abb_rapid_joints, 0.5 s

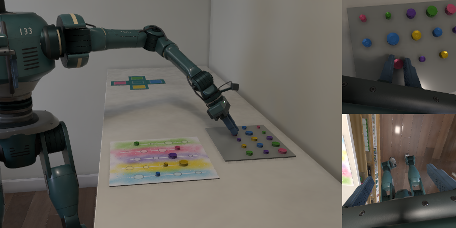R joints 113 28 -85 112 -65 96 -94, 347 -61 281, 0 0 -100, 0 -100 0, 110. L joints 97 105 -121 92 -125 41 57, 333 697 24, 38 43 -82, 75 -66 0, 20. Torso joints 419. Base. Camera 1334 -53 510, -85 42 -33, 45 90 0
T_ROB_R: MoveAbsJ [113.3,27.9,-85.4,111.9,-65.0,96.2,-93.7], vmax, fine, tool0;
T_ROB_R: g_MoveTo 110.0;
T_ROB_L: MoveAbsJ [96.9,104.8,-120.7,92.3,-124.8,41.3,57.0], vmax, fine, tool0;
T_ROB_L: g_MoveTo 20.2;
Set_torso [419.4];
Set_base [0.0,0.0,0.0];

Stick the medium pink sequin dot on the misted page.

T_ROB_R: MoveAbsJ [113.3,27.8,-85.4,111.8,-64.9,96.2,-93.7], vmax, fine, tool0;
T_ROB_L: MoveAbsJ [99.4,108.4,-117.4,102.1,-129.2,51.4,62.2], vmax, fine, tool0;
T_ROB_L: g_MoveTo 15.0;
